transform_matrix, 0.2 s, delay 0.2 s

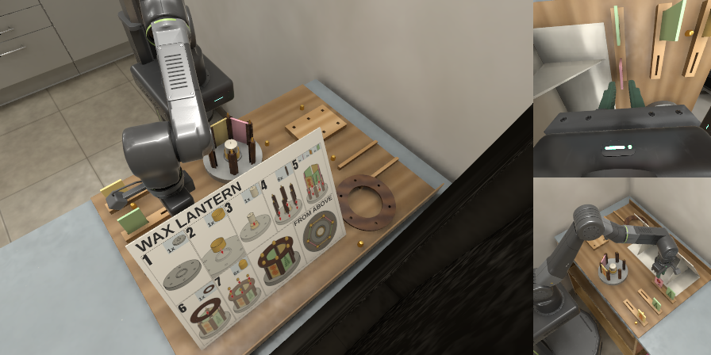R 580 -284 141, 0 0 -100, -100 -2 0, 23. Base. Camera 944 -339 760, -44 35 -83, 61 79 1
matrix: 0.021 -1.000 -0.004 0.580 -1.000 -0.021 0.002 -0.284 -0.002 0.004 -1.000 0.141; gripper: 0.023
base: 0.000 0.000 0.000

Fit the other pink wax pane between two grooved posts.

matrix: -0.001 -1.000 -0.003 0.582 -1.000 0.001 0.002 -0.286 -0.002 0.003 -1.000 0.128
